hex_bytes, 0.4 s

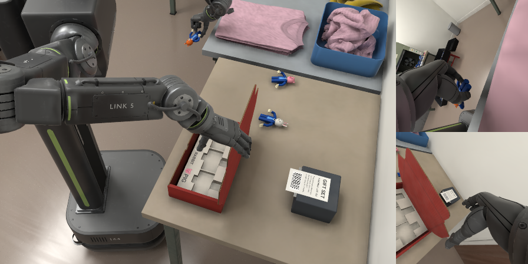R 53 668 484, 0 100 0, 100 0 3, 81, tips 13 -10 103, 18 89 104, 3 90 105, -11 90 102, -24 88 86. L 2 992 1323, -17 97 -15, 68 0 -74, 12, tips 11 -22 104, 13 -55 105, 6 -38 52, -9 -36 47, -18 -35 43. Base. Camera 1760, 0 79 62, 100 0 0

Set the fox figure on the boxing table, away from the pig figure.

8017FA9AB80080080000080080080080080080080080080080080080080080080085E80099D800800800FFF800800800800800800800800800800800800800800800800800800
